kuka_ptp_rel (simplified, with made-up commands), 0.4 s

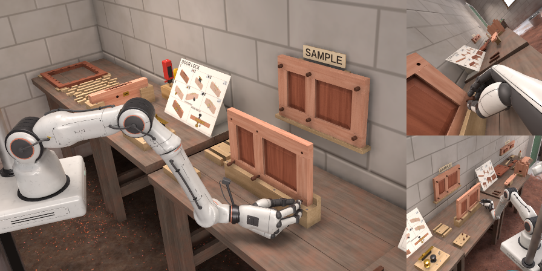R joints 16 76 83 21 -73 105, 864 -182 87, 92 35 -15, 35 -94 0, 7, tips 22 53 176, 34 81 177, 8 81 177, -14 61 79, -31 60 72. Torso joints 560. Base. Camera 366 -1382 1044, 16 87 -46, 97 -23 -10

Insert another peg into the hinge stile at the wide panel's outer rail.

PTP_REL {A1 2.41, A2 -2.18, A3 5.95, A4 -2.40, A5 -4.73, A6 1.72}
GRIP(22.8)
SET_thumb({thumb_x -1.1, thumb_y -7.2, thumb_z 0.2})
SET_index({index_x -0.4, index_y 6.7, index_z 0.0})
SET_middle({middle_x 1.0, middle_y 5.3, middle_z -0.2})
SET_ring({ring_x 0.3, ring_y -4.1, ring_z 9.9})
SET_little({little_x 0.1, little_y -3.2, little_z 8.4})
SET_base({forward 0.3, left 0.1, turn_left 0.04})
